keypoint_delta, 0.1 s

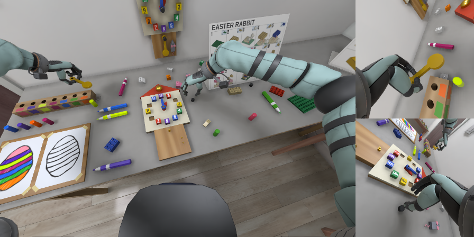R 61 405 358, 0 100 0, -100 0 10, 33, tips 13 16 105, 18 61 106, 3 61 105. L -441 373 402, -1 100 -1, -36 -1 -93, 3, tips 14 -27 90, 15 -47 92, 6 -38 53. Base. Head 0 45. Camera 1234, 0 87 50, 100 0 0

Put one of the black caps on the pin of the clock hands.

R509505508495500496505500506t500502500i500498500m500498500 L554499473500501502504501490t501496498i501504498m500500500 B500500500 E499500
